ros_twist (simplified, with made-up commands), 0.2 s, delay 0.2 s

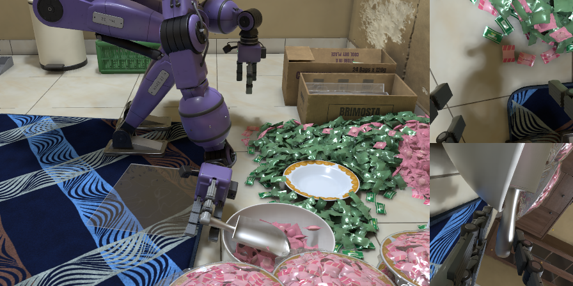R 251 -646 114, -15 -98 -15, 17 -18 97, 38. L 400 100 165, 0 0 -100, 0 -100 0, 128. Camera 276 -1444 745, 0 88 -47, 100 0 0

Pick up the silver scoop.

right_twist: {linear: {x: 0.005, y: 0.015, z: 0.014}, angular: {x: 0.12, y: 0.25, z: -0.13}}
right_gripper: {position: 0.038}
left_twist: {linear: {x: 0.000, y: 0.000, z: 0.000}, angular: {x: 0.00, y: 0.00, z: 0.00}}
left_gripper: {position: 0.128}
